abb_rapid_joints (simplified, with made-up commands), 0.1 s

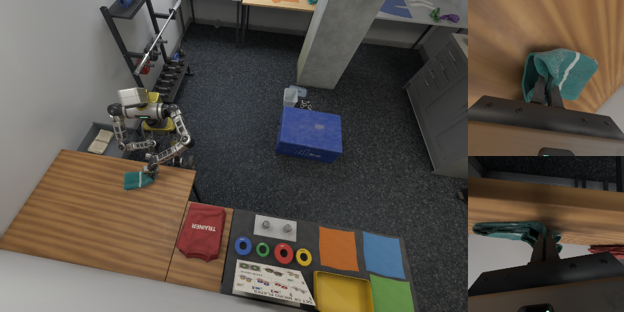R joints 35 3 -80 107 -21 -108 -118, 400 31 854, 80 -15 -58, -2 96 -28, 3. L joints 90 32 -110 99 -92 41 -92, 473 26 867, 18 -46 -87, 32 -81 50, 7. Torso joints 398. Base. Camera 1093 687 2361, -49 1 -87, -3 100 2
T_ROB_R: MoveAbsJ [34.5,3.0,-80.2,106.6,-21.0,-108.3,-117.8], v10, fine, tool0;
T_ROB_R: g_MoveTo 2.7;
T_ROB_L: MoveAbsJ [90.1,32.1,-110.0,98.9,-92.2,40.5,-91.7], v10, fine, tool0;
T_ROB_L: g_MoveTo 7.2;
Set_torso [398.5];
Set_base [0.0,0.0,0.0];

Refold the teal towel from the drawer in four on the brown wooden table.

T_ROB_R: MoveAbsJ [34.5,1.7,-81.1,105.1,-22.2,-109.4,-117.5], v60, fine, tool0;
T_ROB_R: g_MoveTo 17.7;
T_ROB_L: MoveAbsJ [90.1,32.1,-110.0,98.9,-92.2,40.5,-91.8], v10, fine, tool0;
T_ROB_L: g_MoveTo 5.1;
Set_base [-0.2,0.0,0.0];
